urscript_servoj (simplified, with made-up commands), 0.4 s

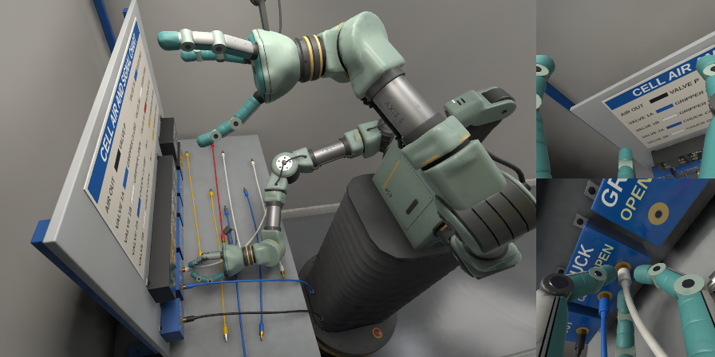R joints 73 5 -108 75 14 -88 -43, 720 21 922, 99 0 -12, -12 0 -99, 22, tips 0 -19 147, 16 9 146, -16 9 146. L joints 139 10 -95 66 -139 82 -51, 656 42 1535, 98 0 -18, 0 -100 0, 142, tips 0 82 147, 71 -41 147, -71 -41 147. Torso joints 360. Base. Camera 639 403 1732, -19 -65 -74, -98 20 8
right: servoj([1.2731, 0.0813, -1.8866, 1.3017, 0.2430, -1.5286, -0.7419])
right: rq_move(216)
right: set_thumb([0.000, -0.019, 0.147])
right: set_index([0.016, 0.009, 0.146])
right: set_middle([-0.016, 0.009, 0.146])
left: servoj([2.4259, 0.1831, -1.6592, 1.1605, -2.4223, 1.4267, -0.8968])
left: rq_move(0)
left: set_thumb([0.000, 0.082, 0.147])
left: set_index([0.071, -0.041, 0.147])
left: set_middle([-0.071, -0.041, 0.147])
set_torso([0.360])
set_base([0.000, 0.000, 0.0000])

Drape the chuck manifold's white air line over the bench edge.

right: servoj([1.2727, 0.0803, -1.8844, 1.3048, 0.2444, -1.5333, -0.7430])
right: rq_move(215)
right: set_index([0.017, 0.010, 0.147])
right: set_middle([-0.017, 0.010, 0.146])
left: servoj([2.4266, 0.1833, -1.6592, 1.1615, -2.4222, 1.4272, -0.8966])
set_base([0.000, 0.000, 0.0001])
